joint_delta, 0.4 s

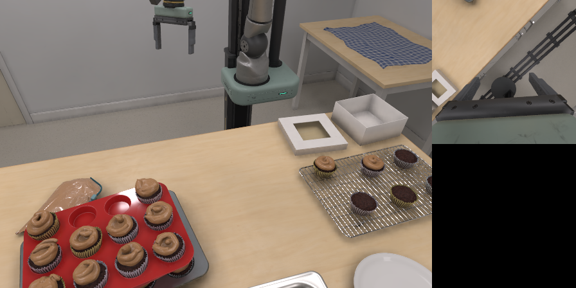R joints -21 11 -89 101 19 70 147, 288 -369 291, 18 -10 -98, -64 -77 -4, 110. Torso joints 518. Base. Camera 1250 -482 689, -74 19 -64, 25 97 -1

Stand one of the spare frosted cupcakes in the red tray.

R514503511498503501496500 B500492511
